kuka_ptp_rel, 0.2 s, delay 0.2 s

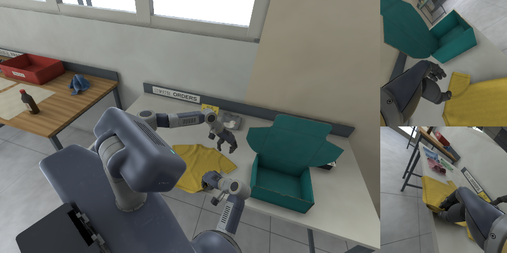R joints -10 18 -6 99 48 -89 -55, 413 37 57, 4 26 -97, 13 96 26, 0, tips 15 39 125, 22 52 126, 3 49 126, -12 47 122, -28 49 109. L joints 26 84 -87 60 101 -57 -30, 628 75 124, -1 0 -100, -53 85 0, 42, tips 15 -20 124, 21 -76 125, 4 -78 125, -12 -78 121, -27 -79 109. Torso joints 546. Base. Camera -56 -237 923, 58 48 -66, 67 -75 4

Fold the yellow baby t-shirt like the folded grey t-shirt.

R: GRIP(0.2)
L: PTP_REL {A1 -1.94, A2 0.76, A3 -3.47, A4 1.98, A5 -6.54, A6 3.51, A7 14.51}
L: GRIP(45.2)
